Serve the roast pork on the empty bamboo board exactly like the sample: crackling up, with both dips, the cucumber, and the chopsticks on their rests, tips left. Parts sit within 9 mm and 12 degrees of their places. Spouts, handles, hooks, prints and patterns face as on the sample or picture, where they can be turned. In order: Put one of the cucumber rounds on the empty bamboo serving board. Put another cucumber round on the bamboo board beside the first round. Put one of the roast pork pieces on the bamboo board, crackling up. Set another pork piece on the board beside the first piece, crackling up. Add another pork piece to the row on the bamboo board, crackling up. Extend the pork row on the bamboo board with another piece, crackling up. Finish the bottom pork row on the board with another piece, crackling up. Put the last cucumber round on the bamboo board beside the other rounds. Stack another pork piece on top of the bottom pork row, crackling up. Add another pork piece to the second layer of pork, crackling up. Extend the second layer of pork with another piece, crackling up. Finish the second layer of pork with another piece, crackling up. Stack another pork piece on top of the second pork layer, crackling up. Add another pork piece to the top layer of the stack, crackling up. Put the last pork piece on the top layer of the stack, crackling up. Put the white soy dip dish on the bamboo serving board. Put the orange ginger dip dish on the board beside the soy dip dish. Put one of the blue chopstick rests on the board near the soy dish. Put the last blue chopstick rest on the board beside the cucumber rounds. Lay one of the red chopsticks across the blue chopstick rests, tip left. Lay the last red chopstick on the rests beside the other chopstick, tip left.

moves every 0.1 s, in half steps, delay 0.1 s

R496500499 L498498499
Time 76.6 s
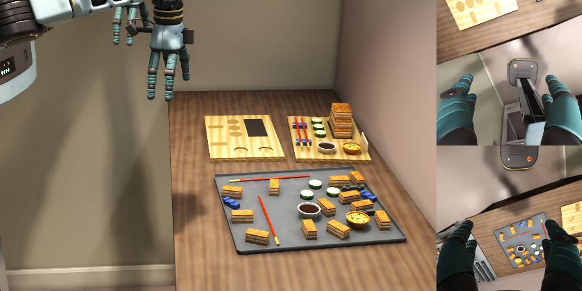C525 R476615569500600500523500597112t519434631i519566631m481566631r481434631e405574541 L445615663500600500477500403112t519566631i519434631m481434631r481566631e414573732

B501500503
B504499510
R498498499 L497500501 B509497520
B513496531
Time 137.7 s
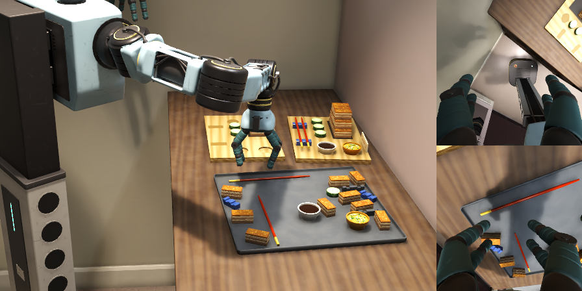C525 R527679603497599485598500481060t519462631i519538631m481538631r481462631e503608544 L434615724500600500565500424112t519566631i519434631m481434631r481566631e361573741

R488500348483512503500
R489500346483512503500
R489500346486512503500e393520455
R488502348486512503500e401518468
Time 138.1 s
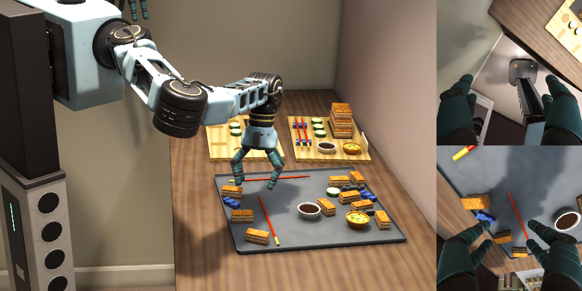C525 R525679577494597477597500474060t519462631i519538631m481538631r481462631e483614531 L434615724500600500565500424112t519566631i519434631m481434631r481566631e361573741

R489506351486510503500
R490512356485510504500
R491516376488510504500
R492518401489508502500
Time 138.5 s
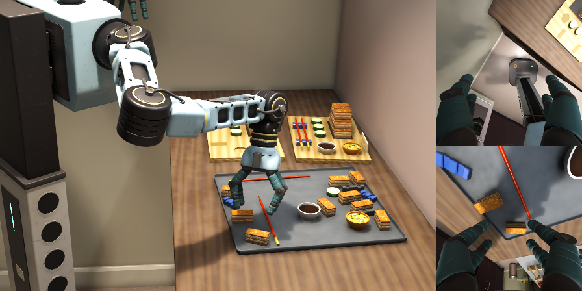C525 R523680551490595471595500468060t519462631i519538631m481538631r481462631e466616526 L434615724500600500565500424112t519566631i519434631m481434631r481566631e361573741

R496514435
R497508462e488502499
R497502483497500501500
R497500493
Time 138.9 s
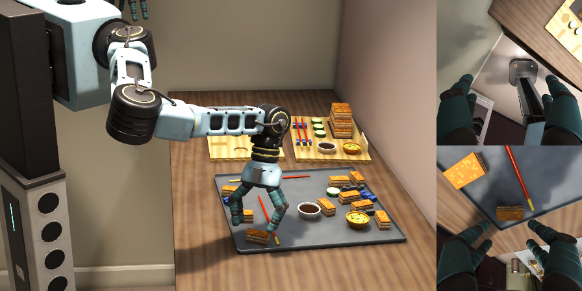C525 R523683540489594468594500465060t519462631i519538631m481538631r481462631e462615525 L434615724500600500564500424112t519566631i519434631m481434631r481566631e361573741

hold
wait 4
R496500502
hold
hold
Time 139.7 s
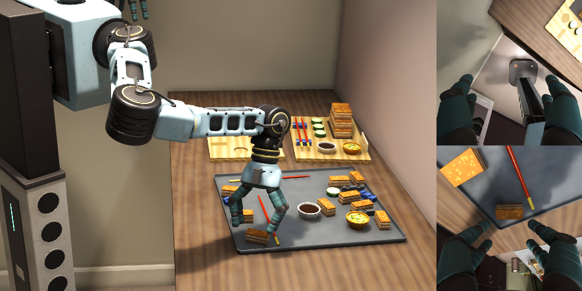C525 R523683539488594468594500465060t519462631i519538631m481538631r481462631e461615525 L434615724500600500564500424112t519566631i519434631m481434631r481566631e361573741

hold
R500508500
R502520501
R503528499
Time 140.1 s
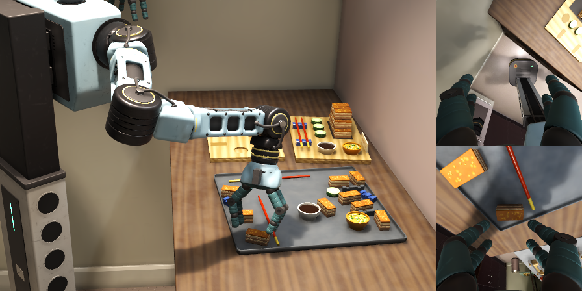C525 R523684539488594468594500465060t519462631i519538631m481538631r481462631e462615525 L434615724500600500564500424112t519566631i519434631m481434631r481566631e361573741

R502530501t500506500i500495500m500495500r500506500
R500524500t500510500r500510500
R499516502t500505500i500495500m500495500r500505500
R497506501t500505500i500495500m500495500r500505500
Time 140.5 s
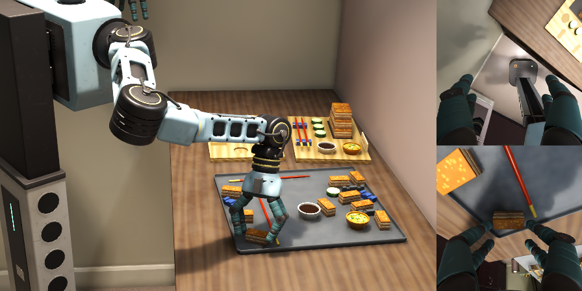C525 R523689539488594468594500465050t519468631i519534631m481534631r481468631e464615525 L434615724500600500565500424112t519566631i519434631m481434631r481566631e361573741

Rt500503500i500495500m500495500r500503500
Rt500501500i500499500m500499500r500502500
Rt500504499i500494499m500495499r500506499
Rt500506499i500491499m500493499r500508498
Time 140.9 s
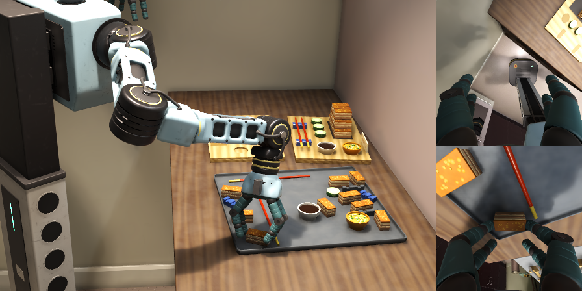C525 R523690540488594468594500465047t519470631i519532631m481531631r481471631e464615525 L434615724500600500565500424112t519566631i519434631m481434631r481566631e361573741

hold
R498496499t500507499i500490499m500494499r500507499
R500490500
R499474502t500505499i500492499m500499500r500501500
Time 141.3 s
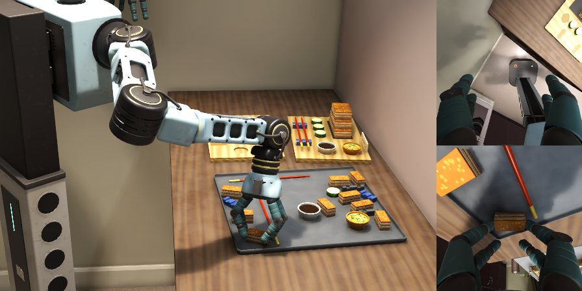C525 R523689539488594468594500465044t519471631i519531631m481524630r481479630e464615525 L434615724500600500565500424112t519566631i519434631m481434631r481566631e361573741

R500460507500496500500t500504499i500494499m500502500r500498500e491502499
R501446524500486500500t500503500i500495500m500504501r500496501e496500499
R508438546500472500500t500502500i500496500m500504501r500496501e507496500
R513444578500452500500m500504501r500496501e525492502
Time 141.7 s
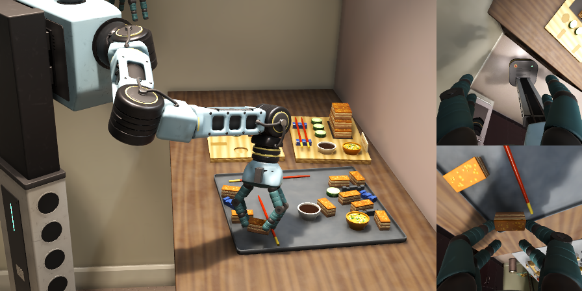C525 R524682542490594468595500470044t519471631i519532631m481525630r481478630e463615525 L434615724500600500564500424112t519566631i519434631m481434631r481566631e361573741

R518456603500434500500i500497499e545492508
R521472624500422500500r500497500
R521486634500416500500
R519496640500412500500i500494499m500499500r500501500
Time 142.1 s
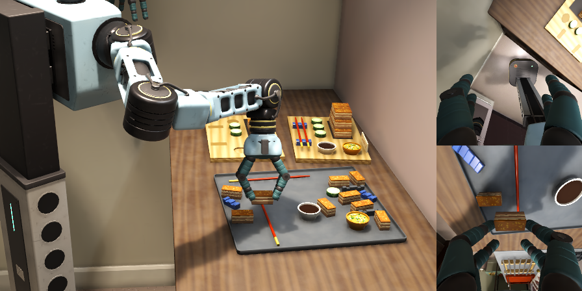C525 R528675561504594466599499510045t519471631i519532631m481528631r481474631e469614526 L434615724500600500564500424112t519566631i519434631m481434631r481566631e361573741

R517500641502412501500t500504499i500492499m500497499r500503499e590486534
R515500640502412501500t500505499i500491499m500496499r500505499e590490541
R512500640502410501500
R512500640502410501500i500493499r500502500
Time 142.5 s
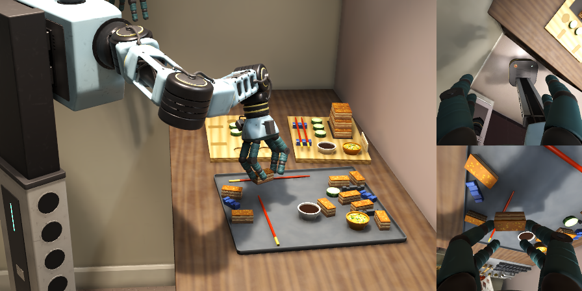C525 R532675586521594472580500560044t519471631i519531631m481525630r481477630e486611532 L434615724500600500564500424112t519566631i519434631m481434631r481566631e361573741

R509500641502410501500t500504499i500494499m500501500r500499500
R508498640502412501500t500503499i500495499m500502500r500498500
R508498640503410499500t500502500i500496500m500503501r500497501
R505500640503410499500m500503501r500497501
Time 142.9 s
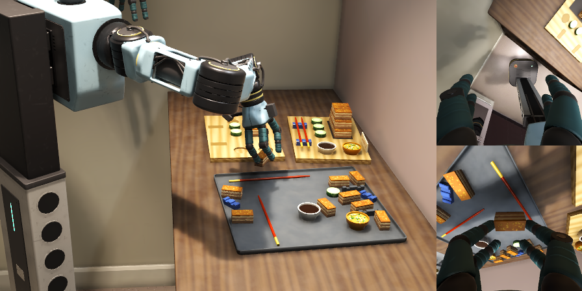C525 R534674611532594487536501593044t519471631i519532631m481525630r481477630e502608543 L434615724500600500564500424112t519566631i519434631m481434631r481566631e361573741

R503500639503410499500t500504499i500493499m500500501r500500501e562484580
R502498641503410499500m500498500r500502500e553480586
R502498641503410499500
R501500640502410501500i500494499m500499500r500501500
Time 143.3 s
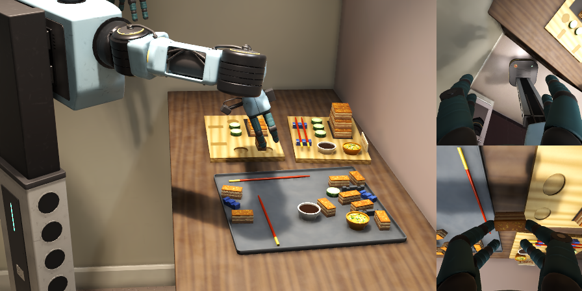C525 R535674637534594506482501598044t519471631i519532631m481526631r481476631e513605557 L434615724500600500564500424112t519566631i519434631m481434631r481566631e361573741

R499500639502412501500t500503500i500495499m500501500r500499500
R496498639503412499500m500502500r500498500e530490592
R495498641503410499500t500502500i500496499e525490603
R494498643503410499500m500502500r500498500
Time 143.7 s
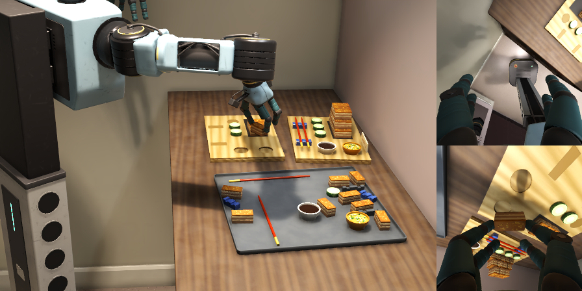C525 R535675662525594522433501575045t519471631i519532631m481526631r481476631e520603574 L434615725500600500565500424112t519566631i519434631m481434631r481566631e361573741

R492498641503410499500m500501500r500499500
R491500640503412499500t500504499i500493499m500498499r500502499
R490504635503416499500t500505499i500491499m500496499r500504499
R489508618503428499500t500506499m500495499r500505499
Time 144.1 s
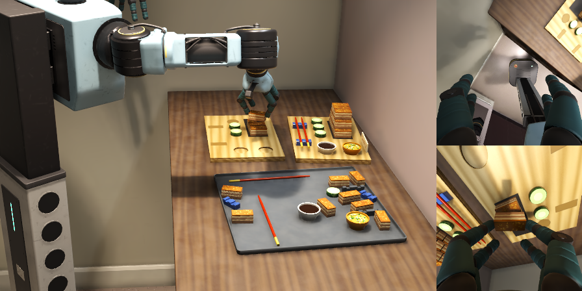C525 R533675688509595531404500529045t519471631i519532631m481527630r481475630e523603594 L434615725500600500564500424112t519566631i519434631m481434631r481566631e361573741

R490510594504442501500i500490498
R493508560504462501500t500505499i500492499m500499500r500501500
R497506534503478499500t500504499i500494499m500502500r500498500
Rt500503500m500503501r500497501
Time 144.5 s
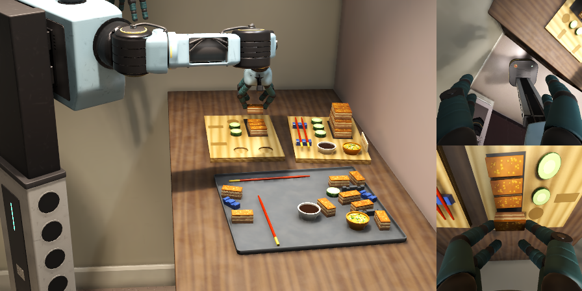C525 R531677703498594533400499496044t519471631i519531631m481523630r481479630e520608610 L434615725500600500564500424112t519566631i519434631m481434631r481566631e360573741

Ri500496500m500504501r500496501
Rt500502500
R499498497501500498500
Ri500496499m500502500r500498500
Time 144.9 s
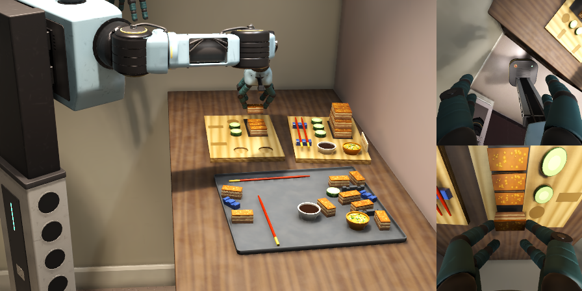C525 R531677705497594534400500493045t519471631i519532631m481527631r481475631e520609612 L434615725500600500565500424112t519566631i519434631m481434631r481566631e360573741

Rr500499500
R499500497i500495499m500500499
R499510497t500504500i500493499m500498500r500502500
R498520499t500505499i500491498m500496499r500504499
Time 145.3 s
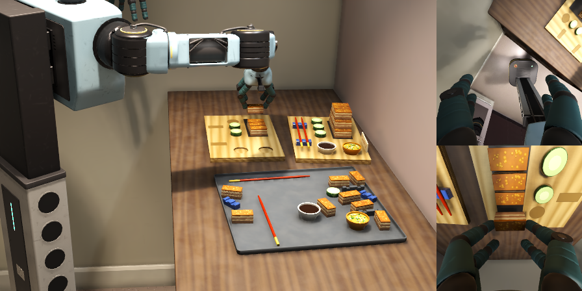C525 R532677705498594534400500493045t519471631i519532631m481528630r481474631e520609612 L434615725500600500565500424112t519566631i519434631m481434631r481566631e360573741

R498532499t500506499m500496500e496510509
R498536499t500505499i500492499m500498500
R499536497t500504499i500494499m500501500r500499500
R499530497t500503499i500495499
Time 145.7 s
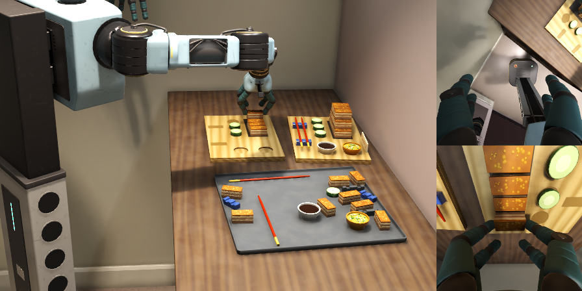C525 R532683705498594534400500493044t519471631i519531631m481524630r481478630e520610613 L434615725500600500565500424112t519566631i519434631m481434631r481566631e360573741

R499520497t500502500i500496500m500503501r500497501
R498510499i500497500
R498504499t500501500i500499500m500499500r500501500
Rt500499500i500501500m500499500r500501500
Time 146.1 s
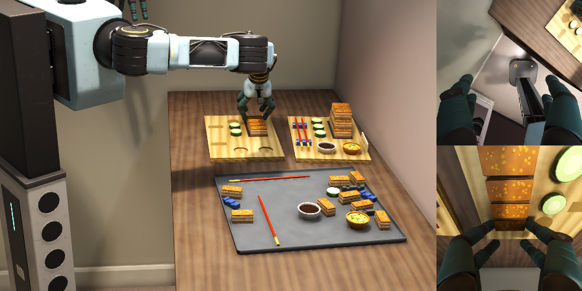C525 R531687705498594534400500493045t519471632i519532631m481527631r481476631e519612614 L434615725500600500564500424112t519566631i519434631m481434631r481566631e360573741

Rt500497500i500503500m500502500r500498500
Rt500495500i500505500m500505500r500495500
Rt500491500i500509500m500510500r500488500
Rt500494500i500505500m500509500r500488500
Ri500501500
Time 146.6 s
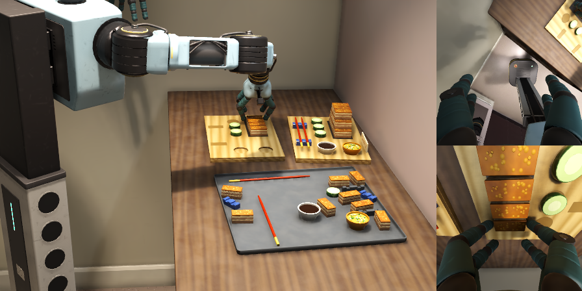C525 R531687705498594534400500493055t519466632i519537631m481530631r481472631e519613614 L434615725500600500565500424112t519566631i519434631m481434631r481566631e360573741

Rm500504501
hold
Rm500502500
hold
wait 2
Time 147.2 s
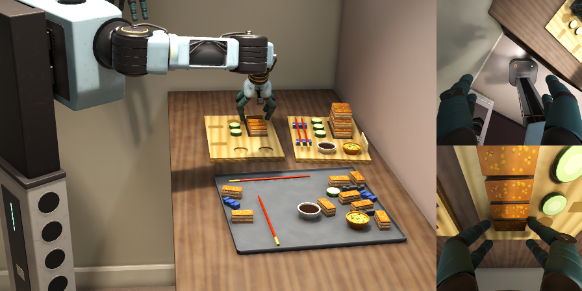C525 R531687705498594534400500493060t519462632i519538631m481538631r481463631e519613614 L434615725500600500564500424112t519566631i519434631m481434631r481566631e360573741

hold
R501498496
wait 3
R498496496
R498490496
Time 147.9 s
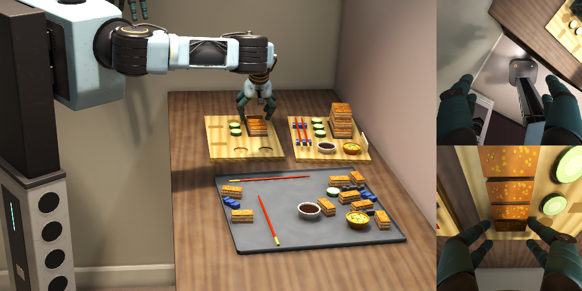C525 R532687704498594534400500493060t519462632i519538631m481538631r481463631e519613613 L434615725500600500565500424112t519566631i519434631m481434631r481566631e360573741

R499476497500502500500
R502458494500506500500t500501500i500499500m500499500r500501501
R506440480497514501500t500504499i500493499m500493499r500507500
R514426461494526501500t500500499i500499500m500499500r500501500
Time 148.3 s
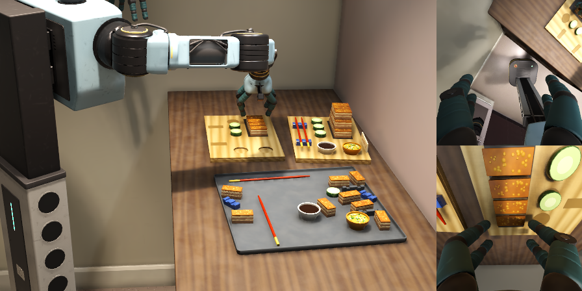C525 R532682704499594534400500495059t519463631i519538631m481538631r481463631e520611612 L434615725500600500564500424112t519566631i519434631m481434631r481566631e360573741

R525422437489544502500t500500499r500499500e510444456
R535428415485562504500t500499500i500502500
R543446399482574505500
R548464388480582508500
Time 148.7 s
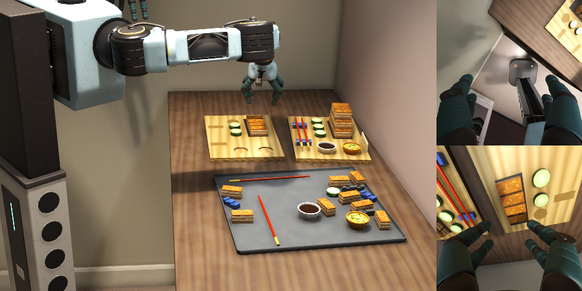C525 R537669692506596527403499524057t519463631i519536631m481536631r481464631e522602604 L434615725500600500564500424112t519566631i519434631m481434631r481566631e360573741

R550480385479584510500
R552492383479586513500e500486450
R550498382483586515500e498490448
R552498383484586516500
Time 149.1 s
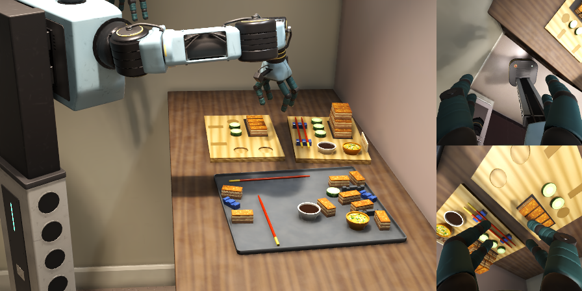C525 R546666672510599511427499569057t519464631i519537631m481536631r481464631e522598594 L434615725500600500565500424112t519566631i519434631m481434631r481566631e360573741

R552500383488586518500
R553500381489586519500
R551502380493588522500
R551500380496588521500e493508450
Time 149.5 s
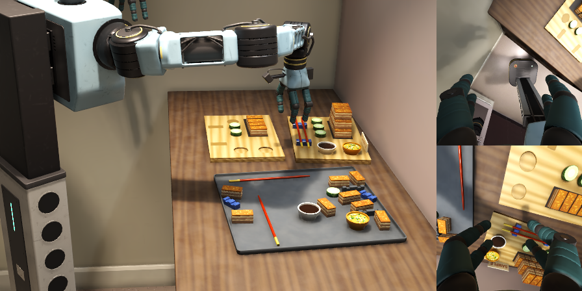C525 R555666651501600502472499596057t519464631i519537631m481537631r481464631e522598583 L434615725500600500565500424112t519566631i519434631m481434631r481566631e360573741

R553502381497586522500e489504452
R553502381500584522500
R550508382504584519500
R550516382505584518500
